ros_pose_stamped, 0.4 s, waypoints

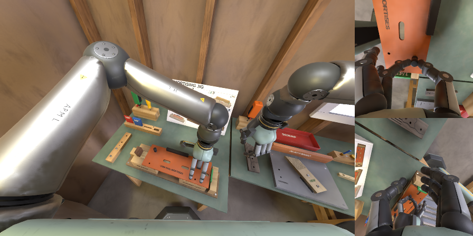R 380 -287 1086, 0 -1 -100, -96 -29 0, 30, tips 0 -25 145, 23 23 146, 0 23 146, -23 23 146. L 358 -101 979, -5 1 -100, 95 -31 -6, 11, tips 0 16 144, 23 -78 145, 0 -12 145, -23 -77 145. Base. Camera 133 -1 1523, 68 1 -74, 1 -100 0
right_pose: {position: {x: 0.3799, y: -0.2868, z: 1.0858}, orientation: {x: 0.804, y: -0.594, z: 0.003, w: 0.003}}
right_gripper: {position: 0.0297}
right_thumb: {thumb_x: 0.0000, thumb_y: -0.0248, thumb_z: 0.1446}
right_index: {index_x: 0.0230, index_y: 0.0231, index_z: 0.1463}
right_middle: {middle_x: 0.0000, middle_y: 0.0226, middle_z: 0.1464}
right_ring: {ring_x: -0.0230, ring_y: 0.0229, ring_z: 0.1465}
left_pose: {position: {x: 0.3576, y: -0.1012, z: 0.9790}, orientation: {x: -0.808, y: -0.588, z: 0.018, w: 0.022}}
left_gripper: {position: 0.0109}
left_thumb: {thumb_x: 0.0000, thumb_y: 0.0163, thumb_z: 0.1438}
left_index: {index_x: 0.0230, index_y: -0.0779, index_z: 0.1448}
left_middle: {middle_x: 0.0000, middle_y: -0.0123, middle_z: 0.1449}
left_ring: {ring_x: -0.0230, ring_y: -0.0772, ring_z: 0.1454}
base: {forward: 0.0000, left: 0.0000, turn_left: 0.000}

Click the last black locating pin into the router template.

right_pose: {position: {x: 0.3801, y: -0.2872, z: 1.0857}, orientation: {x: 0.804, y: -0.594, z: 0.003, w: 0.004}}
right_gripper: {position: 0.0298}
right_thumb: {thumb_x: 0.0000, thumb_y: -0.0251, thumb_z: 0.1447}
right_index: {index_x: 0.0230, index_y: 0.0232, index_z: 0.1462}
right_middle: {middle_x: 0.0000, middle_y: 0.0228, middle_z: 0.1462}
right_ring: {ring_x: -0.0230, ring_y: 0.0233, ring_z: 0.1463}
left_pose: {position: {x: 0.3577, y: -0.1009, z: 0.9634}, orientation: {x: -0.808, y: -0.588, z: 0.018, w: 0.023}}
left_gripper: {position: 0.0000}
left_thumb: {thumb_x: 0.0000, thumb_y: -0.0007, thumb_z: 0.1368}
left_middle: {middle_x: 0.0000, middle_y: 0.0148, middle_z: 0.1308}
left_ring: {ring_x: -0.0230, ring_y: -0.0771, ring_z: 0.1455}
base: {forward: 0.0001, left: 0.0000, turn_left: 0.000}
